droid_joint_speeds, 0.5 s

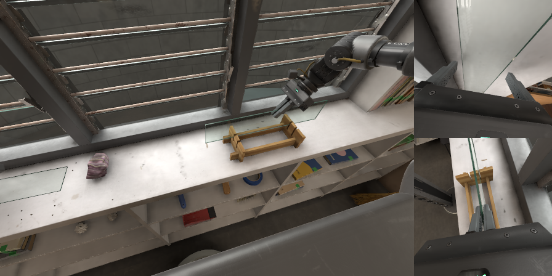R joints 109 59 -128 82 -50 47 -148, 529 -411 151, 0 62 -78, 100 0 0, 5. L joints 89 44 -135 44 -58 1 -172, 566 707 30, 2 50 -87, -100 3 0, 110. Torso joints 923. Base. Camera 124 -21 613, 61 -17 -78, -27 -96 0

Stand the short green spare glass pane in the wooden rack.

[-0.07, -0.01, 0.01, -0.02, 0.05, -0.01, -0.01, 1.00, 0.00, 0.00, 0.00, 0.00, 0.00, 0.00, 0.00, 0.00, 0.000, 0.000, 0.000, 0.000]
